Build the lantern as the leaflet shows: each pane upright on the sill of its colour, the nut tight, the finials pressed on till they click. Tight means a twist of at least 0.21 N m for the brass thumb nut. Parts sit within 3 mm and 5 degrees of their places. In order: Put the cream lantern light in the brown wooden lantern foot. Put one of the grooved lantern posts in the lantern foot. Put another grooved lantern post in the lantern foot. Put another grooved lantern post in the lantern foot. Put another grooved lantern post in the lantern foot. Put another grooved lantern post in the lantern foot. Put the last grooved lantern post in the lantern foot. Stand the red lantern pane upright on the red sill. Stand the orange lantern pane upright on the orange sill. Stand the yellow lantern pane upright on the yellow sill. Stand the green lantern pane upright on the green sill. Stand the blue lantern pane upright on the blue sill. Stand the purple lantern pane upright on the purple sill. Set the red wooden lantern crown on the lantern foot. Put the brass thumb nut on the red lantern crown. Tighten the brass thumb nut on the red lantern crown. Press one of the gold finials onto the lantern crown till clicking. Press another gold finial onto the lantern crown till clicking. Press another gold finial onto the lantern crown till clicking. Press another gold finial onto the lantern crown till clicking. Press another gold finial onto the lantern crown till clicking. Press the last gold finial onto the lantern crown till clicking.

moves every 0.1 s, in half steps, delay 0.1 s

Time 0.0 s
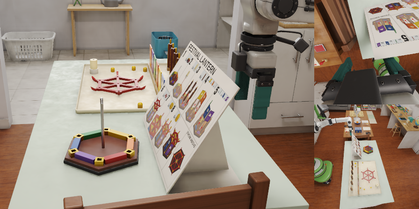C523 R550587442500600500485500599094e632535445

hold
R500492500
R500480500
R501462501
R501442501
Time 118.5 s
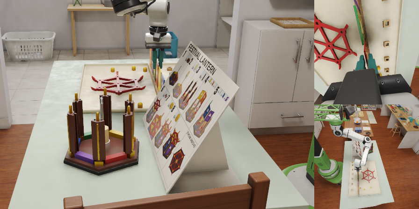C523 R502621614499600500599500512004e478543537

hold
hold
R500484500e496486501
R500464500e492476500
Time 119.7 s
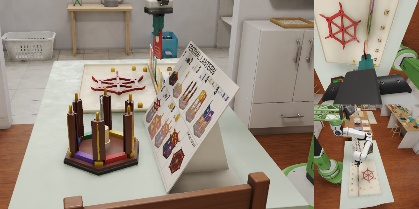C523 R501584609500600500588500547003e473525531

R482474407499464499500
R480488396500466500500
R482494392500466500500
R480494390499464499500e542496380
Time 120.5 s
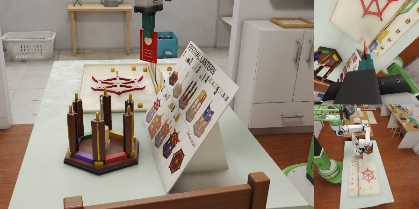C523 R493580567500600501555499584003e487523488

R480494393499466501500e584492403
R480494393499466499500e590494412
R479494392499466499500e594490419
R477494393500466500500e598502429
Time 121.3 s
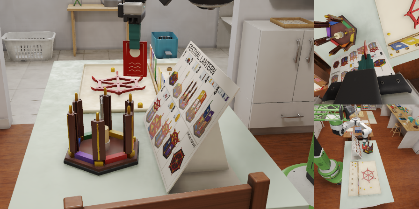C523 R483577521500600501506499600003e526522452

R480494393499466501500e572508477
R480494393500466500500
R479492392500466500500
R479492392500466500500
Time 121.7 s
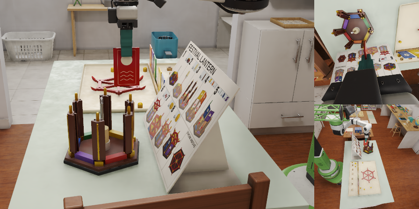C523 R479576498500600501481499598003e542523447

R480496393499466501500e538508494
R481502397497466500500
R485518419497468500500
R488532443499474501500
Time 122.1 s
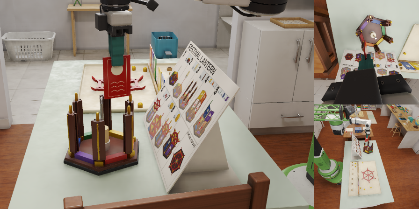C523 R475576475501600500457500590003e551524445

R494538473500486500500
R498536491
R499524501
R500508500499500501500
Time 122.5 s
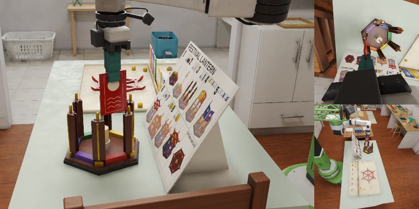C523 R473584470501600500449500586003e552529446

hold
hold
R500504503
R500510503
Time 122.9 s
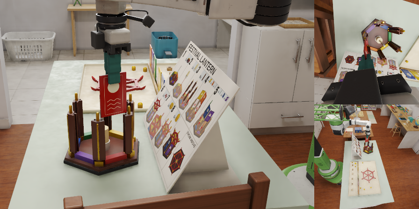C523 R473585470500600500449500586003e552529446

R500514503
R500514500
R500508500
hold
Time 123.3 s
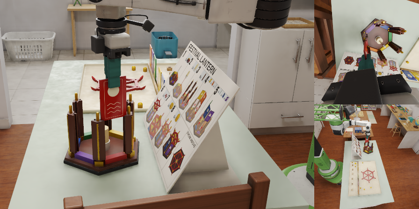C523 R473587470500600500449500586003e552531446

hold
R500514500e500502500
R500532500e501508501
R500550500
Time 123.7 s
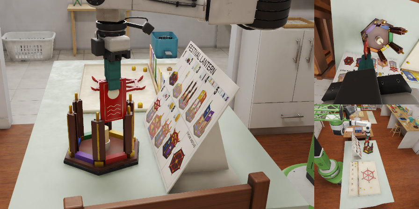C523 R473590470500600500449500586003e552531446

R501562501
R501568501
R500566500
R500560500
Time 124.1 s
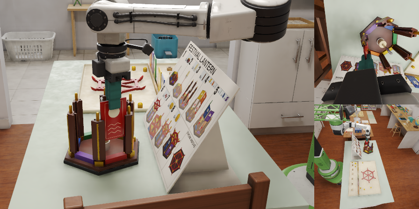C523 R473605470500600500449500586003e553540449

R500550500
R500536500e501512504
R501522501
R500510500
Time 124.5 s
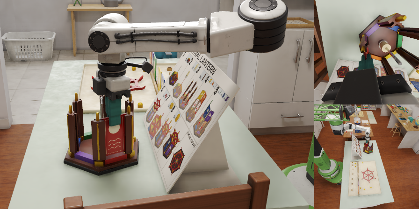C523 R473613470500600500449500586003e553543450

hold
R500500500
hold
R500500500500498500519
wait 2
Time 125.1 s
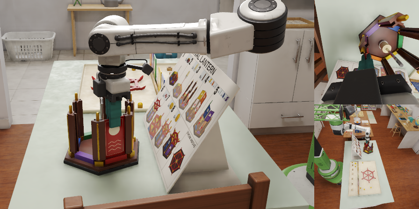C523 R473613470500600500448500586003e553544450

hold
hold
hold
hold
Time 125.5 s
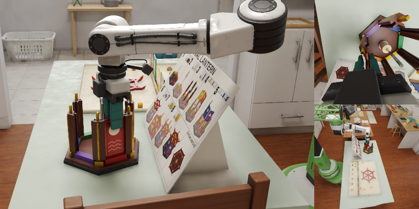C523 R473614470500600500448500585022e553544450

hold
R500482500
R501464501500502500500
R501444507500508500500
R502434520500514500500
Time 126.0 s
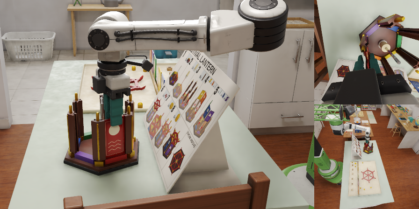C523 R473610470500600500449500586022e553542449

R505440550500524500500e486466491
R508454580500534500500
R510472599501536499500
R511486609501534499500
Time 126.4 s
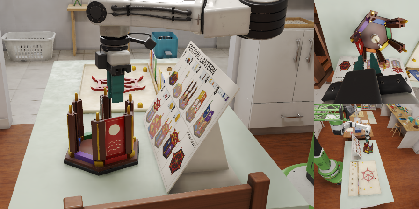C523 R474598480500600500464500593022e550536448

R511498612500532500500e447504513
R511504612500532500500e438504519
R511506612500530500500
R513508611501528499500
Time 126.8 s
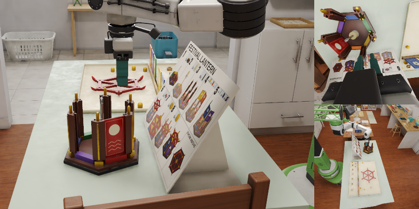C523 R477596504500600500488500599022e540537450

R513508611501528499500
R510508611500530500500
R511508612500530500500e416514550
R511510612500528500500e414512557
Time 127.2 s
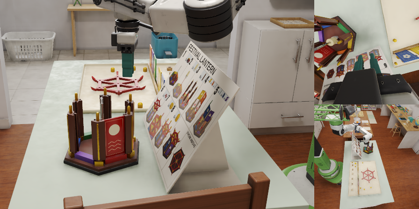C523 R479598528500600500510500600022e524541458

R511510612500528500500e417514563
R511508612501530499500e419516575
R511508612503530500500e425516583
R511508609501530501500e429514591
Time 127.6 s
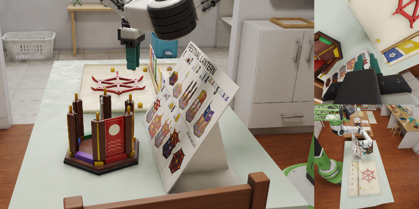C523 R482601555501600500534500594022e501545478

R511508609500528500500e433512595
R511508612500528500500e438512601
R511508612501530501500e445506605
R513508611501530501500e453504606
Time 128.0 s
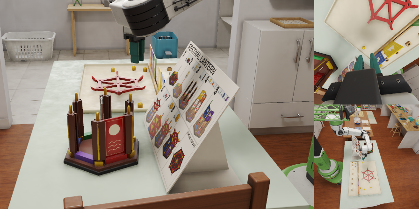C523 R484602576500600499551500586022e491546494

R511508609500528500500e460502607
R510510611500528500500e467500609
R511510612503530500500e474498611
R511508612503530500500e482494610
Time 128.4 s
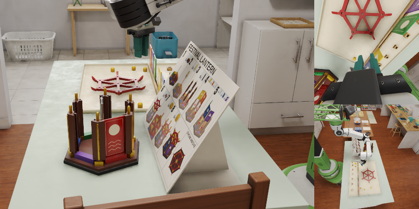C523 R487604600500600499568500573022e482547518

R511506609501528501500
R511508609501528501500
R511508612501530501500
R511508612500530500500e511486612
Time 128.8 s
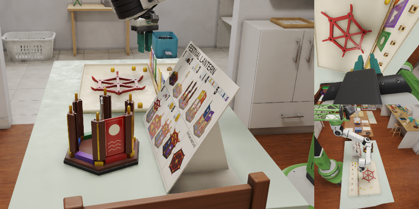C523 R489606624500600500582500557022e479546542

R510508611500528500500e517482610
R510508611503528500500e526486607
R510508611503530500500e534486605
R508508609501530501500e543484605
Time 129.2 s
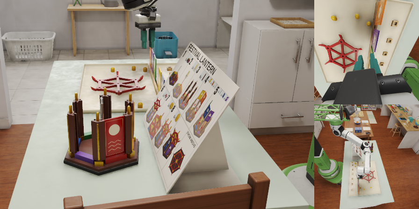C523 R492609647501600499593500538022e483543566

R507508599501526501500e546484597
R507506587501522501500
R504504570501518501500
R503502557503514500500
